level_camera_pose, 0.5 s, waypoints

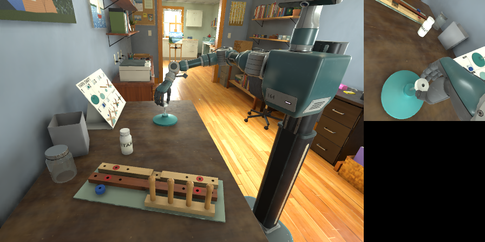R -92 415 1042, 0 100 -1, -59 -1 -80, 30, tips 16 24 126, 21 69 126, 3 69 127, -12 82 122, -28 84 110. Base. Camera 1318, 1 46 89, 100 -3 0
R477604510500600499441499420030t500500500i500500500m500500500r500500500l500500500 B500500500

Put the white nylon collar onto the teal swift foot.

R478606510496600502441499419015t500520495i500491498m501492497
